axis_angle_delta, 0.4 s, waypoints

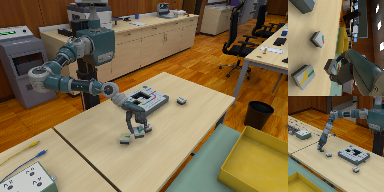R 656 -295 943, 53 -40 -75, 60 80 0, 26, tips 15 18 124, 15 75 126, 6 45 63, -10 43 56, -22 42 51. Base. Camera 1042 -793 1515, -50 69 -53, 79 61 4

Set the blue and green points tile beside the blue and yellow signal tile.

position: -3.1 4.8 0.1; rotation: 0.02 0.00 1.00 17.8; gripper: 1.1; thumb: 0.0 1.6 -0.3; index: 0.2 -1.7 -0.3; middle: 0.0 0.0 0.0; ring: 0.0 0.0 0.0; little: 0.1 -0.1 0.1
base: 0.0 0.0 0.0
